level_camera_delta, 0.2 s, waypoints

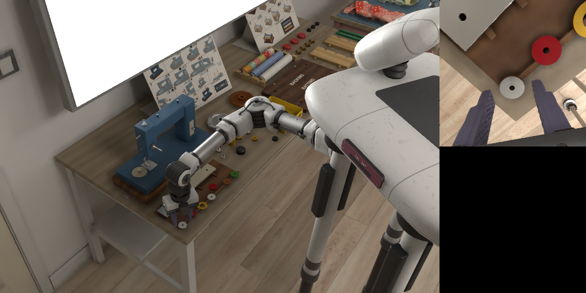R -124 1230 1003, 1 100 0, 92 0 39, 44. Base. Camera 1266, 0 66 75, 100 0 0

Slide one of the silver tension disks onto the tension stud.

R500518500500500500495 B500500500
